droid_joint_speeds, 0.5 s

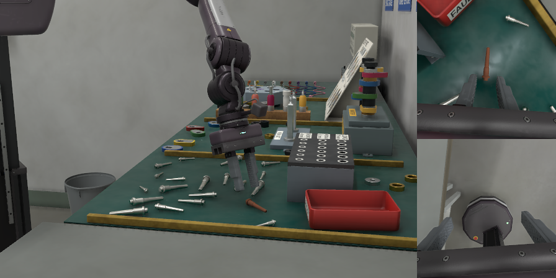R joints -8 1 -2 112 3 -104 24, 403 -215 1004, 0 0 -100, -41 -91 0, 110. L joints 38 76 -73 95 -36 -19 -79, 454 420 953, 34 2 -94, 6 -100 0, 31. Torso joints 945. Base. Camera 1348 -226 1311, -83 51 -23, 53 85 -1

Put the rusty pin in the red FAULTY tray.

[0.00, 0.00, 0.00, 0.00, 0.00, 0.00, 0.00, 0.00, -0.02, -0.07, -0.01, -0.09, 0.04, 0.00, -0.02, 0.72, 0.000, 0.000, 0.000, 0.000]
